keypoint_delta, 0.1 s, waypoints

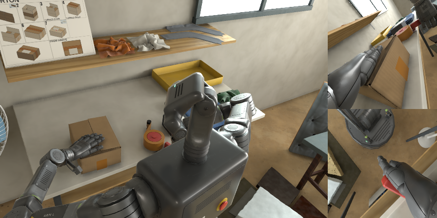R 208 1013 951, 55 72 42, -53 69 -49, 0, tips 64 96 79, 23 80 105, 4 84 111, -14 78 106, -32 68 91. L -238 954 867, 22 90 37, -46 43 -78, 30, tips 56 -104 73, 27 -145 95, 5 -154 101, -18 -146 95, -40 -123 85. Base. Camera 1805, 6 60 80, 99 -10 0

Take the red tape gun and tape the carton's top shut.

R500501501502498500502498500t500500501i500500500m500501500r500500500l500499500 L500501501500500499496505493t502502502i500501501m500503503r501503505l500500501 B500500500
